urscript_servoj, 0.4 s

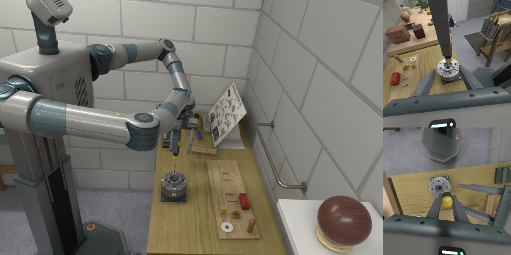R joints 85 -13 -96 85 -94 85 -90, 470 225 251, 0 0 -100, -14 99 0, 31. L joints 75 77 -110 115 -45 28 -84, 467 277 198, 18 -77 -61, -98 -22 0, 75. Torso joints 917. Camera 843 -751 1043, -25 80 -54, 93 35 8
servoj([1.4879, -0.2199, -1.6742, 1.4817, -1.6491, 1.4798, -1.5734]) # right
rq_move(193) # right
servoj([1.3021, 1.3374, -1.9250, 1.9995, -0.7920, 0.4958, -1.4613]) # left
rq_move(106) # left
set_torso([0.917])

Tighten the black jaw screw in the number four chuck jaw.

servoj([1.4636, -0.2196, -1.6550, 1.4757, -1.6796, 1.5031, -0.5273]) # right
rq_move(213) # right
servoj([1.3023, 1.3371, -1.9246, 1.9985, -0.7912, 0.4970, -1.4614]) # left
